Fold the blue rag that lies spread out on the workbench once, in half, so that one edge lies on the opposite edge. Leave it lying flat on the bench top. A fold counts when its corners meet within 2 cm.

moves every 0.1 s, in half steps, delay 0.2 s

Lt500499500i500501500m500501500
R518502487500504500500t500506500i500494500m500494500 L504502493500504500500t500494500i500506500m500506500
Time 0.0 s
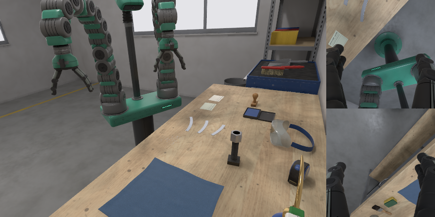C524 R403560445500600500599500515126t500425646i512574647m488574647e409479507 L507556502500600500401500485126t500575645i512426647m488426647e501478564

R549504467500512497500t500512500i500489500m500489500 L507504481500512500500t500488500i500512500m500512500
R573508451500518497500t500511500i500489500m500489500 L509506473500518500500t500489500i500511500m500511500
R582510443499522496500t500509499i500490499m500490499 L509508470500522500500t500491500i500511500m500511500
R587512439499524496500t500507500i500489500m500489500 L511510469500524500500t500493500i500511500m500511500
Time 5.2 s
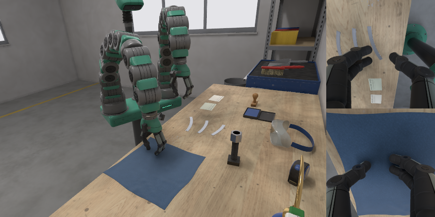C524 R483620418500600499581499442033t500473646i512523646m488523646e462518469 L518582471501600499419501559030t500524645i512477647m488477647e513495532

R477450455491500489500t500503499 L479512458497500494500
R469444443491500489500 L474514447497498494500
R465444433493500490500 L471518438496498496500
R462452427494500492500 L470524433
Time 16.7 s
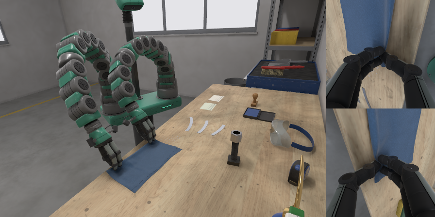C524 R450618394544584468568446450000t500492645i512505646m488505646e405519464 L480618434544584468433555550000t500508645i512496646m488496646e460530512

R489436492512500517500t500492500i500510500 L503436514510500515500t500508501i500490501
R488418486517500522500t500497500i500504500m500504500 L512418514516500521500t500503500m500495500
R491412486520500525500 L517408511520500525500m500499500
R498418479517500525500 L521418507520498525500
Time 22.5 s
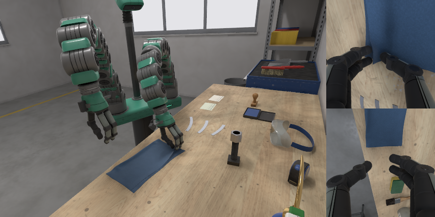C524 R448582385512599491580486441031t500475645i512523647m488523647e428511453 L505620422528592473433539564013t500507645i512477647m488477647e489530499

Li500505500m500505500
Li500509497m500509497
hold
Li500509497m500509497
Li500508497m500508497
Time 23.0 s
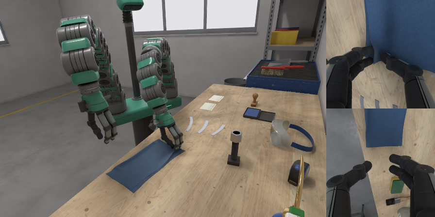C524 R448582385512599491580486441031t500475645i512523647m488523647e428511453 L505620422528592473433539563009t500507645i512481646m488481646e489530499

Li500508497m500508497
Li500508496m500508496
Li500508496m500508496
Li500507497m500507497
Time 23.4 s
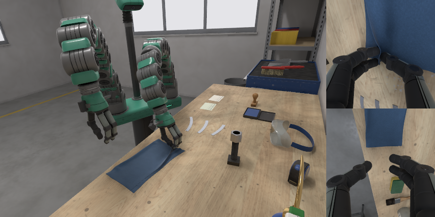C524 R448582385512599491580486441031t500475645i512523647m488523647e428511453 L505620422528592473433539563000t500507645i512492642m488492642e489530499

Li500506498m500506498
Li500506498m500506498
Li500506497m500506497
Li500507497m500506497
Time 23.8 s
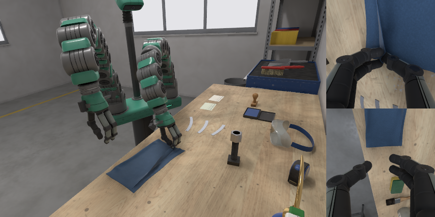C524 R448582385512599491580486441031t500475645i512523647m488523647e428511453 L505620422528592473433539563000t500509645i512497640m488498639e489530499

Lm500506497
L500496500i500506497m500506497
L499486499i500506497m500506497
L500474497
L500466497
L500462494
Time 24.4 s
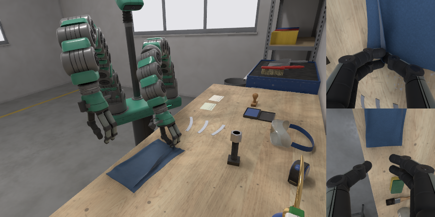C524 R448582385512599491580486441031t500475645i512523647m488523647e428511453 L505618422528592473433539564000t500511646i512501639m488501638e489529499

L501462490
L504478490
L507504493
L507526496
